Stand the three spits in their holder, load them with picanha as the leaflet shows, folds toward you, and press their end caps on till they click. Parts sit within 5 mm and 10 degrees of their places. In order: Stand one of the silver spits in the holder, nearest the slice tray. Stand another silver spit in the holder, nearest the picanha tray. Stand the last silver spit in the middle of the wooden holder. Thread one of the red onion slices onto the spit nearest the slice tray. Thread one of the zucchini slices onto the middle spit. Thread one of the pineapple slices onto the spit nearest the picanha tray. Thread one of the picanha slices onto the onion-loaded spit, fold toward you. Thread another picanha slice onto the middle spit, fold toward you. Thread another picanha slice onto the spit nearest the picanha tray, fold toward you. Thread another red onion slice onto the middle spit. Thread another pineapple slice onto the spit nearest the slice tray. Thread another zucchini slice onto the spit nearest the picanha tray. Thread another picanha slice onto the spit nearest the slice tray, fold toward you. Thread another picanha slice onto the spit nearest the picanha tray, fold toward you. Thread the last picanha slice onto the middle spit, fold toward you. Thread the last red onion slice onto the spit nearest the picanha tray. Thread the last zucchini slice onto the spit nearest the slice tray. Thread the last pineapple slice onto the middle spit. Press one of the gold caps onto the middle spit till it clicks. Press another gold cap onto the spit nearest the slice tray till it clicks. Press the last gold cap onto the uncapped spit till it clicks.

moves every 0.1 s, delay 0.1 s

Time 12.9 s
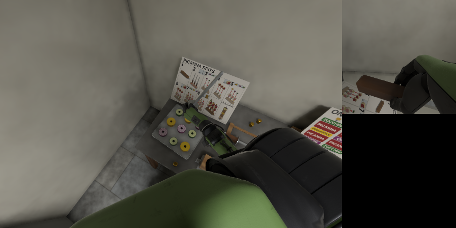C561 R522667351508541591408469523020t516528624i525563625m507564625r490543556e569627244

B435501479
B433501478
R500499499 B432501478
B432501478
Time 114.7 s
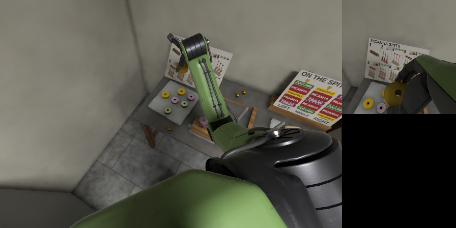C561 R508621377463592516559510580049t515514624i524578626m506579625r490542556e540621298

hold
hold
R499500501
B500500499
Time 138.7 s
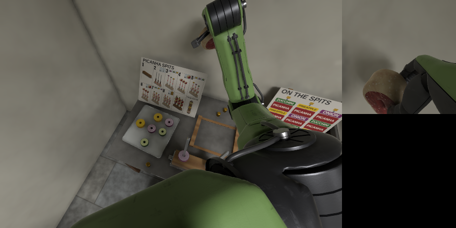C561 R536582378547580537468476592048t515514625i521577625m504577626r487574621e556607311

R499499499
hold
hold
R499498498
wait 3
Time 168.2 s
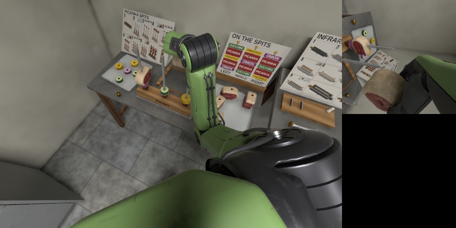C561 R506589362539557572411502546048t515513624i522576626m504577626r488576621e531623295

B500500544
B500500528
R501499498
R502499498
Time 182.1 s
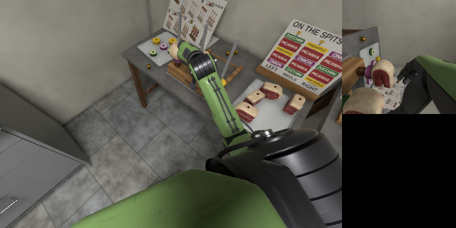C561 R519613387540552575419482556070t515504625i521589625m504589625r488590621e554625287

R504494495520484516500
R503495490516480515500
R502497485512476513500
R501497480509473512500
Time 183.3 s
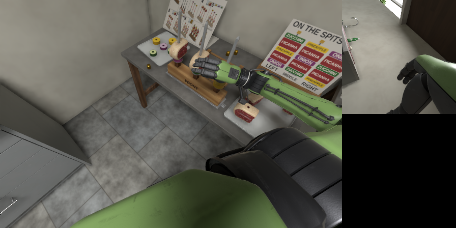C561 R525607350419536546446424463070t515504625i521589625m504589625r488590621e606585278

R530488450479468500500
R532486453478469498500
R530486458480472497500
R525488467483478497500
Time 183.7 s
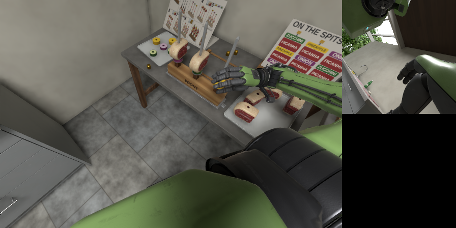C561 R538603327410544491461414468070t515504625i521589625m504589625r488590621e609572282

R517492478489486498500
R507495490495493500500
R501498497499498500500
hold
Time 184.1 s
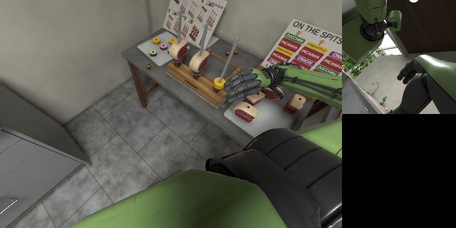C561 R545600319415543469465410473070t515504625i521589625m504589625r488590621e610567284

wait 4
R499500500
hold
hold
hold
R500496500e500496499
R500488500e500488499
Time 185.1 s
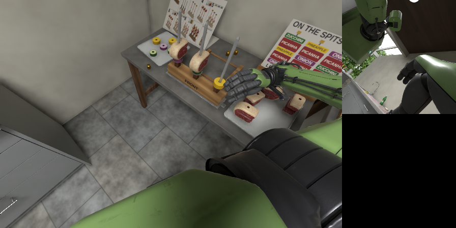C561 R544600319415543469464411473070t515504625i521589625m504589625r488590621e610567284

R500480499e500482500
R499474499e500478500
R499472499e500478501
R500474499e500478501
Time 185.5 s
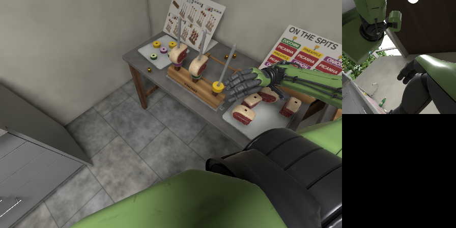C561 R544599319415543469465410473070t515504625i521589625m504589625r488590621e610568284

R501477499e500479500
R500477499e500479500
R500478499e500479500
R500484499e500480499
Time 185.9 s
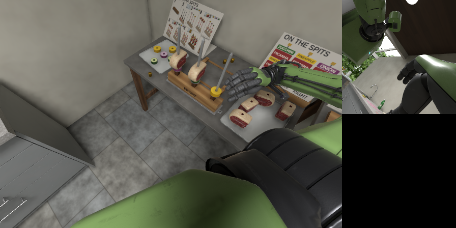C561 R544599319415543468465410473070t515504625i521589625m504589625r488590621e609568284

R500493499e500489499
Re500497499
hold
hold
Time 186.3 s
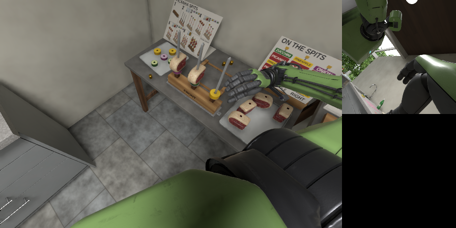C561 R544600319415543469464411473070t515504625i521589625m504589625r488590621e610567284

hold
B500500499
B500500493
B500500481
B500500466
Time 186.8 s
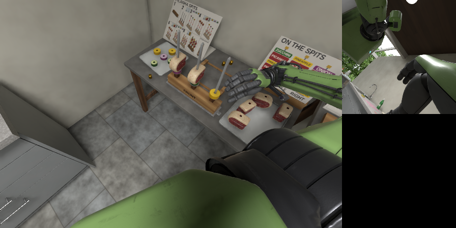C561 R544600319415543469464411473070t515504625i521589625m504589625r488590621e610567284

R501500499 B500500452
B500500441
R501500499 B500500434
B500500430
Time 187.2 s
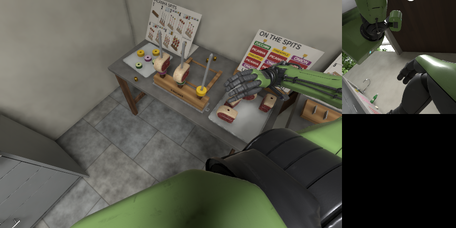C561 R544600319415543469464411473070t515504625i521589625m504589625r488590621e610567284

B500500428
B500500429
B500500434
B500500442
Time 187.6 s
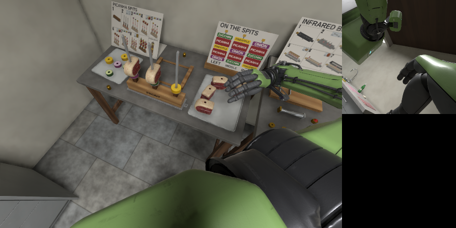C561 R545600319415543469464411473070t515504625i521589625m504589625r488590621e610567284

B501500452
B501500465
B500500479
B501500493
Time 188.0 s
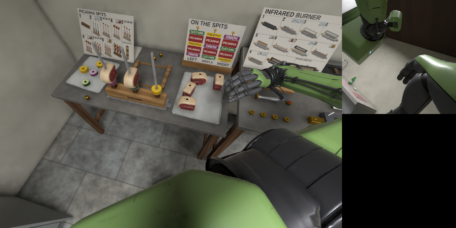C561 R545600319415543469465411473070t515504625i521589625m504589625r488590621e609567284

R498499500 B507500503
B517500510
B527501515
B537501519
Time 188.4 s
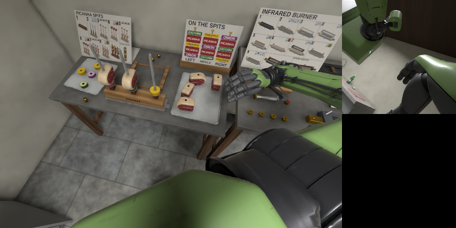C560 R544600319415543470465411473070t515504625i521589625m504589625r488590621e609567286

B546501521
B554501524
B560501529
B563502532
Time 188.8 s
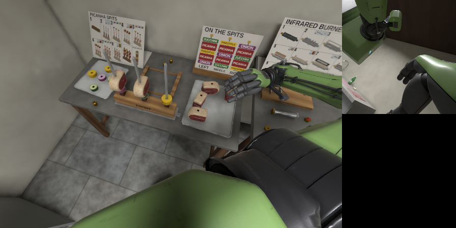C561 R544600319415543469465411473070t515504625i521589625m504589625r488590621e609567285

B566502535
B567502534
B567502533
B564502533
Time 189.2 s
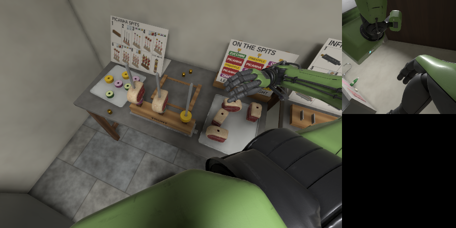C561 R544600319415543469464411473070t515504625i521589625m504589625r488590621e609567284

B559502530
B553502526
B546501523
B538501518
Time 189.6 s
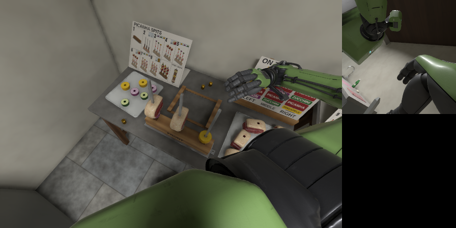C561 R544600319415543469464410473070t515504625i521589625m504589625r488590621e610567283

B528501514
B518501509
B508500503
hold
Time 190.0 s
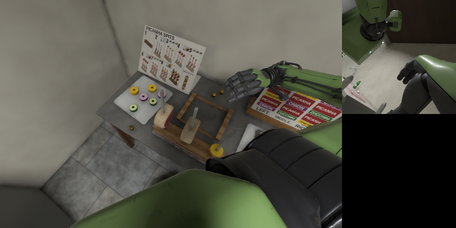C561 R544600318415543469464411473070t515504625i521589625m504589625r488590621e610567283

hold
hold
hold
R503509507496505497500 B500500500
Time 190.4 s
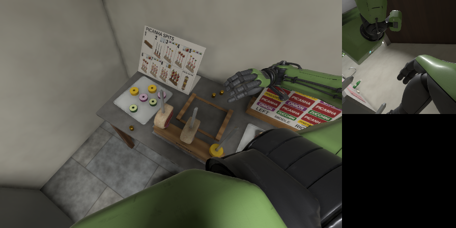C561 R544600319415543469465411473070t515504625i521589625m504589625r488590621e609567285

R509519513491511493500
R518531518486517489500
R524540521482521486500
R529544521480523485500
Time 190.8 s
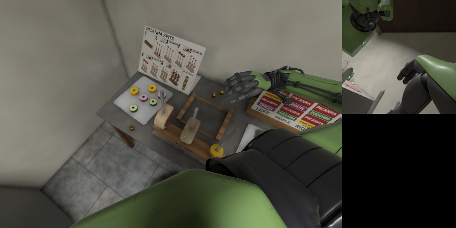C561 R548608324415548476453412490070t515504625i521589625m504589625r488590621e610570282

R533545518480523486500
R537545513481523486500
R540544509481523487500
R542542505481523488500
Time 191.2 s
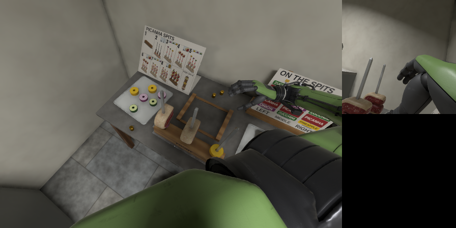C561 R563628332421560488440428534070t515504625i521589625m504589625r488590621e611575277

R544541501482522489500
R545539497483522490500
R547537493483522490500
R548534489484521490500
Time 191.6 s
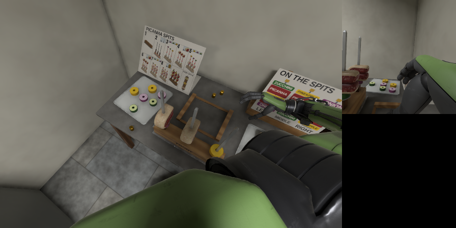C561 R582646333429570496448452571070t515504625i521589625m504589625r488590621e611579271

R549532486485521491500
R549530482486521491500
R549527480486521491500
R548524477487520491500
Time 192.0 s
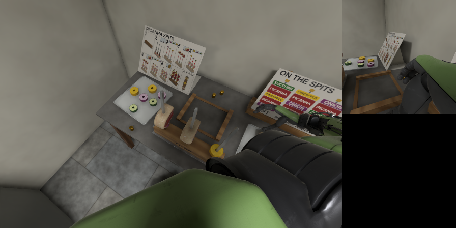C561 R604661327438579500470477593070t515504625i521589625m504589625r488590621e611581265

R547521475488519492500
R539517477490516493500
R529511482493512495500
R516506490496507497500
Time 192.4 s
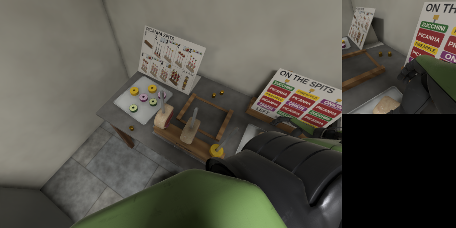C561 R624670317448585501497497600070t515504625i521589625m504589625r488590621e611583260

R505502497
hold
hold
hold
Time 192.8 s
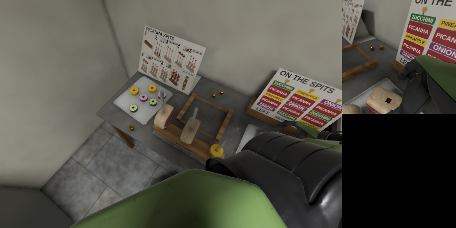C561 R629672314450587501503500600070t515504625i521589625m504589625r488590621e611583259

R492510500500502500500
R485520499501504500500
R486522499501506500500
R492521499500509500500
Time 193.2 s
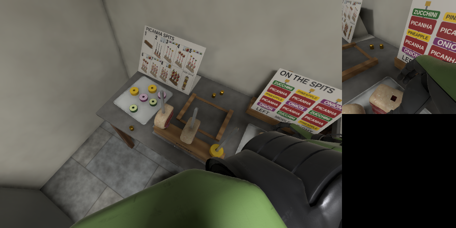C561 R625677314450586504507499600070t515504625i521589625m504589625r488590621e611585258

R497520499500510500500
R499518499500509500500
R500511499500506500500
R500503500
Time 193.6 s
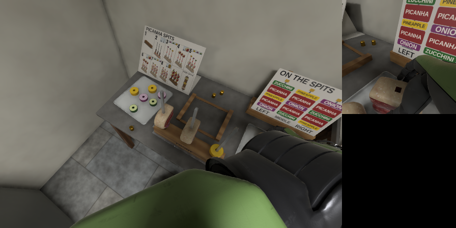C561 R623685314451586511520500598070t515504625i521589625m504589625r488590621e608591254

hold
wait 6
Rt500507500i500491500m500492500r500491500
Rt500510500i500487500m500488500r500488500
Rt500510500i500488500m500488500r500488500
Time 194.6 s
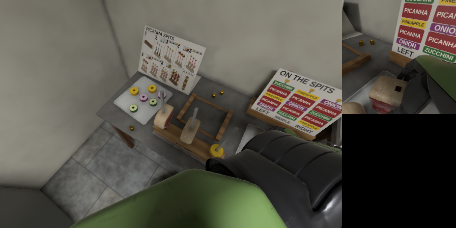C561 R624685314451586511521500598067t515505625i521587625m504588625r488588622e608592254

Rt500509500i500495500m500495500r500495500
Rt500499500i499500500m500500499r500495500
Rt500504499i499497499m500499499r500499500
Rt500509498i500494499m500497499
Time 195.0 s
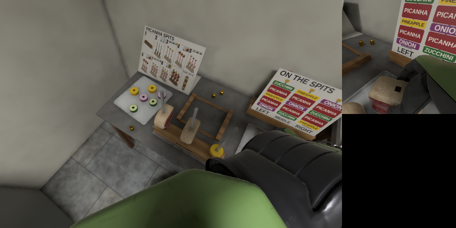C561 R624685314451586511521500598051t515512625i521578625m504579625r488578622e608592254

Rt500513498i500493499r500499500
R501494500500497500500m500497500
R501485501499493500500t501513499i500492500m500495500
R500478501499489500500m500494499
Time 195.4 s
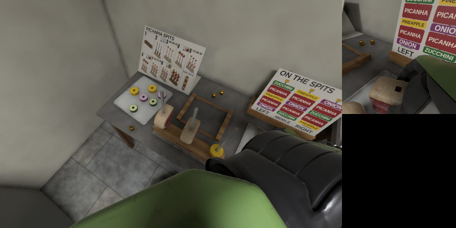C561 R624685314451586510520499598049t514513624i521577625m504578625r488577622e608591254

R500474501500487500500t502513499i500491499r500498499
R500479501500489500500
R499489500
hold
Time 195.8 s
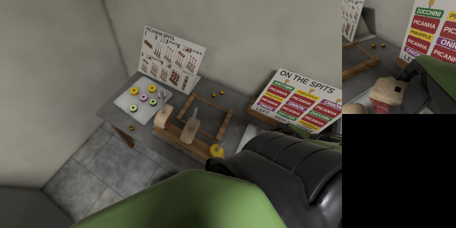C561 R624676314450587501503500600048t515513624i521576626m504576625r488577621e611584258

hold
hold
R500497500
R500492500e500494500
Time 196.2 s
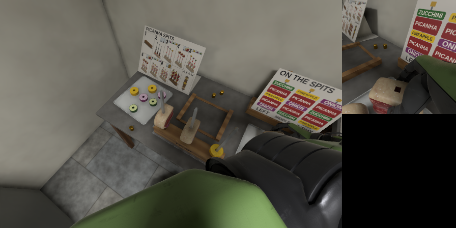C561 R624675314450586500502501600048t515513624i521576626m504576625r488576621e611584258

R500486500e500488500
R499480499e500482500
R499475499e500477501
R499471499e501475502
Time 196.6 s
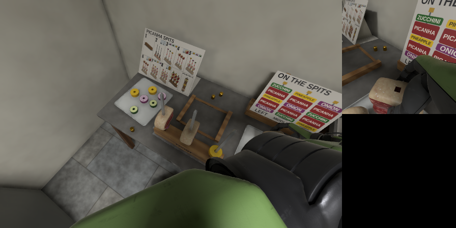C561 R624675314450586501502500600048t515513624i521576626m504576625r487576621e611584258

R499470500e501475503
R499472500e501476502
R499475499e500478501
R499475499e500478500
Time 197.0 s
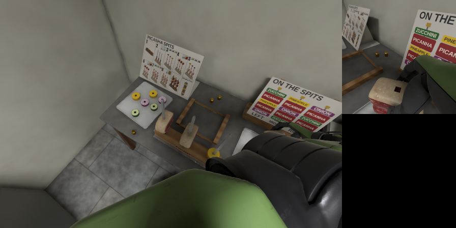C561 R624674314449586500501501600048t515513624i521576626m504576625r487576621e611583258

R499474499e500478501
R499474499e500478501
R499476499e500478500
R498475499e500478500
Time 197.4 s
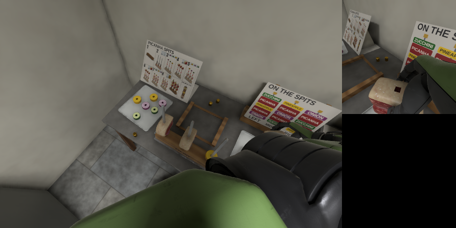C561 R624674314449586500501501600048t515513624i521576626m504576625r487576621e611583258

R498475499e500478500
R499478499e500479499
R499484499e499483498
R499491499
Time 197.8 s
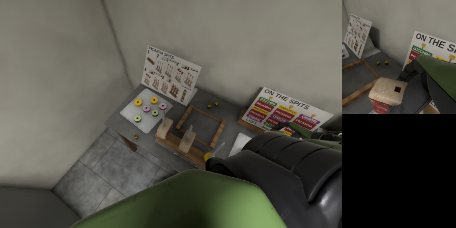C561 R624675314449586500501501600048t515513624i521576626m504576625r487576621e611583258

hold
hold
hold
hold
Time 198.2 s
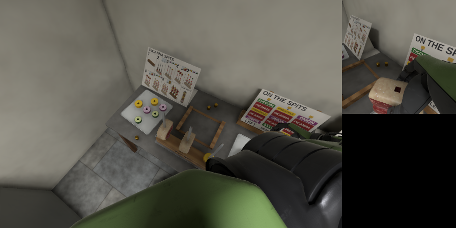C561 R624675314450586501502501600048t515513624i521576626m504576625r487576621e611584258

R500495500501498499500
R502484503502492498500
R505470508503485498500
R506456512504477497500t503514499i500493499r500500501
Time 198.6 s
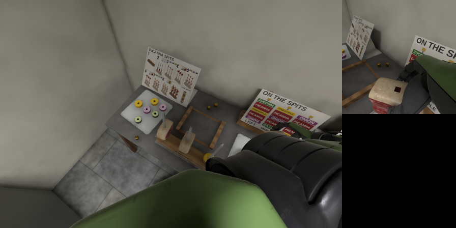C561 R624673315451587499497499600048t515513624i521576625m504576625r487576621e611582259

R505448513505471497500
R502443514505468498500
R498442513505468499500r500498499
R494441512504469500500
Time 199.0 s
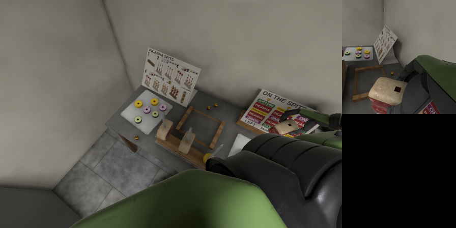C561 R627652319458590487457493590048t516514625i521576626m504576625r487577622e613571271

R490441511504469501500
R487443511503469502500
R484448513503473502500t500514498
R482470523506489504500
